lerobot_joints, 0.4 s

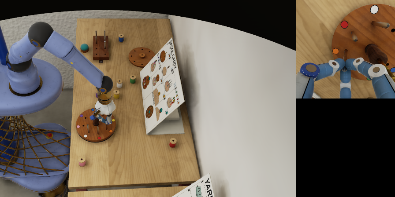R joints 44 31 22 110 -20 41 -124, 453 -203 95, 1 -4 -100, -40 92 -4, 3, tips 0 -10 146, 7 4 146, -9 5 146. Torso joints 533. Base. Camera 482 -1202 1512, 10 62 -78, 100 -6 7
{"j1.pos": 44.0, "j2.pos": 31.3, "j3.pos": 21.9, "j4.pos": 110.1, "j5.pos": -19.8, "j6.pos": 40.6, "j7.pos": -123.5, "grip.pos": 2, "thumb_x.pos": 0.0, "thumb_y.pos": -10.2, "thumb_z.pos": 145.7, "index_x.pos": 6.8, "index_y.pos": 3.6, "index_z.pos": 145.9, "middle_x.pos": -8.6, "middle_y.pos": 4.8, "middle_z.pos": 145.7, "t1.pos": 533.4, "forward.pos": 0.0, "left.pos": 0.0, "turn_left.pos": 0.0}

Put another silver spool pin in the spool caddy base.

{"j1.pos": 43.6, "j2.pos": 32.4, "j3.pos": 21.2, "j4.pos": 110.5, "j5.pos": -20.5, "j6.pos": 39.0, "j7.pos": -122.9, "grip.pos": 0, "thumb_x.pos": 0.0, "thumb_y.pos": -0.3, "thumb_z.pos": 140.7, "index_x.pos": -5.1, "index_y.pos": -2.6, "index_z.pos": 138.8, "middle_x.pos": 2.6, "middle_y.pos": -3.0, "middle_z.pos": 138.5, "t1.pos": 533.5, "forward.pos": 0.1, "left.pos": 0.0, "turn_left.pos": 0.0}
